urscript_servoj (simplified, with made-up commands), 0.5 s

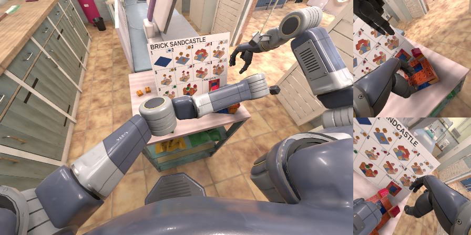R joints 68 84 -64 84 80 -77 1, 547 -379 1045, 1 0 -100, 98 20 1, 48, tips 14 16 124, 24 78 126, 6 78 125, -10 40 66, -21 39 60. L joints -47 80 -68 35 32 -81 71, 440 -329 926, 0 0 -100, -98 19 0, 25, tips 14 -26 124, 24 -66 126, 6 -67 125, -10 -43 56, -22 -42 51. Torso joints 543. Base. Camera 102 -15 1390, 53 -9 -84, -17 -99 0
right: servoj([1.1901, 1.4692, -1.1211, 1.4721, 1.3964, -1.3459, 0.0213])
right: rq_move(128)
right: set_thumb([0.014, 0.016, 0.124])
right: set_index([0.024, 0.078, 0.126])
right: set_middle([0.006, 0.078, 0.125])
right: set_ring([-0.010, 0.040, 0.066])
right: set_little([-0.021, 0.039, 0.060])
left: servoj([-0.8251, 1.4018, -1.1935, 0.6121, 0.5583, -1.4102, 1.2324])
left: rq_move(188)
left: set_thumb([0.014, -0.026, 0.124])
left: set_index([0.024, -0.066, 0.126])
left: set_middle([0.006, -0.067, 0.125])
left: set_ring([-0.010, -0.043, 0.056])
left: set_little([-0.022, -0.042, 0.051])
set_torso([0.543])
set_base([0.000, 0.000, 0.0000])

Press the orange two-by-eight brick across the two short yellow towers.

right: servoj([1.1897, 1.4682, -1.1219, 1.4718, 1.3959, -1.3452, 0.0212])
right: rq_move(127)
right: set_thumb([0.015, 0.015, 0.124])
right: set_index([0.024, 0.079, 0.126])
right: set_middle([0.006, 0.079, 0.125])
right: set_little([-0.022, 0.039, 0.059])
left: servoj([-0.8208, 1.3867, -1.1953, 0.6108, 0.5514, -1.3951, 1.2356])
left: rq_move(228)
left: set_thumb([0.019, -0.060, 0.111])
left: set_index([0.021, -0.048, 0.120])
left: set_middle([0.006, -0.050, 0.118])
left: set_ring([-0.010, -0.044, 0.055])
left: set_little([-0.021, -0.042, 0.051])
